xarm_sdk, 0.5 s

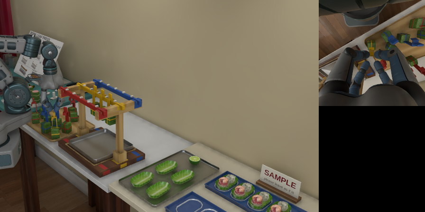R 331 124 165, 0 0 -100, 75 66 0, 23, tips 0 -21 158, 21 0 157, 0 21 158, -21 0 158. Base. Camera 235 -1571 879, 31 87 -39, 95 -32 3
arm.set_servo_cartesian([331.2, 123.5, 165.0, 179.9, 0.1, 131.3])
arm.set_gripper_position(123)
arm.move_thumb(0.0, -21.2, 157.6)
arm.move_index(21.3, 0.0, 157.3)
arm.move_middle(0.0, 21.0, 157.5)
arm.move_ring(-21.2, 0.0, 157.5)
base.move(0.0, 0.0, 0.0)

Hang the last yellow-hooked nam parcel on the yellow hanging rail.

arm.set_servo_cartesian([331.3, 122.8, 135.0, 180.0, 0.1, 131.3])
arm.set_gripper_position(69)
arm.move_thumb(0.0, -16.2, 157.6)
arm.move_index(16.3, 0.0, 157.3)
arm.move_middle(0.0, 16.0, 157.5)
arm.move_ring(-16.2, 0.0, 157.5)
